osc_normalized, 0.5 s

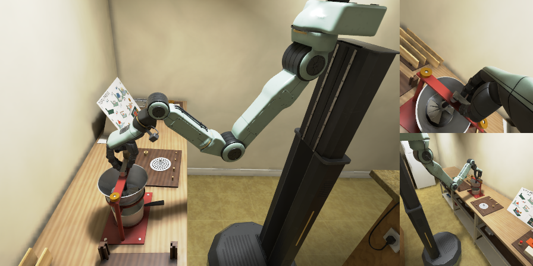R 711 82 257, 3 -3 -100, 100 1 3, 14, tips 18 36 149, 30 70 150, 6 68 151, -13 52 67. Base. Camera 561 740 809, -15 -83 -53, -99 14 7

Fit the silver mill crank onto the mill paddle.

[0.000, 0.000, 0.005, 0.000, 0.000, 0.000, 0.55, 0.005, -0.052, 0.001, 0.001, 0.055, 0.000, 0.000, 0.070, -0.002, 0.000, -0.007, 0.019, 0.000, 0.000, 0.000]
